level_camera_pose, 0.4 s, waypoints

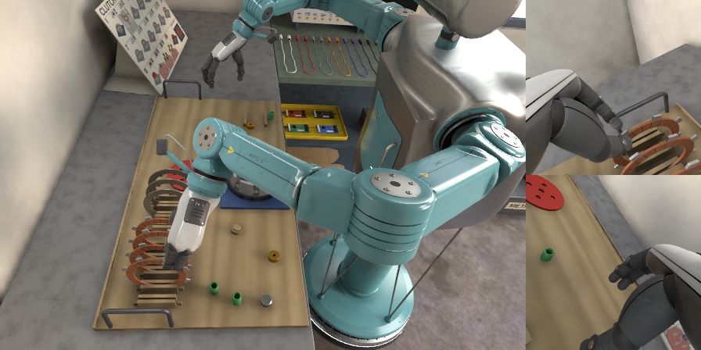R -65 581 945, 0 100 0, -89 0 -46, 79, tips 15 0 124, 24 94 125, 6 94 125. L -120 561 335, -38 92 -2, -4 0 100, 4, tips 15 -33 125, 15 -61 126, 7 -44 74. Base. Camera 1552, 6 72 69, 100 -8 0
R484645486500600500411500454079t500500500i500500500m500500500 L470640334462592498496500600004t500500500i500500500m500500500 B500500500

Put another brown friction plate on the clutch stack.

L468644334462592498495500600004t500499500i501500500m500499500
